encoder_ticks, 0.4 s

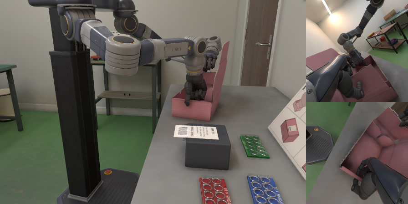R joints 31 75 -89 86 80 -80 -30, 464 -109 845, -4 -43 -90, 10 89 -43, 3, tips 18 32 107, 20 55 105, 7 45 62, -10 43 56, -22 42 51. L joints 46 63 -74 72 125 -79 -79, 487 96 929, -6 -50 -86, 9 86 -51, 30, tips 16 -16 107, 16 -78 108, 6 -44 74, -10 -40 66, -21 -39 60. Torso joints 533. Base. Camera 587 -973 1158, -28 91 -32, 96 29 -1
2406,2899,1040,3029,2958,1134,1712,3,18,32,107,20,55,105,7,45,62,-10,43,56,-22,42,51,2575,2766,1206,2867,3471,1148,1148,30,16,-16,107,16,-78,108,6,-44,74,-10,-40,66,-21,-39,60,533,0,0,2048

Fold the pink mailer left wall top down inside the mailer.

2404,2897,1032,3026,2953,1135,1713,0,19,48,97,21,42,100,7,45,62,-10,43,56,-22,42,51,2518,2767,1168,2907,3409,1239,1202,30,16,-16,107,16,-78,108,6,-44,74,-9,-40,67,-21,-39,59,532,0,0,2048
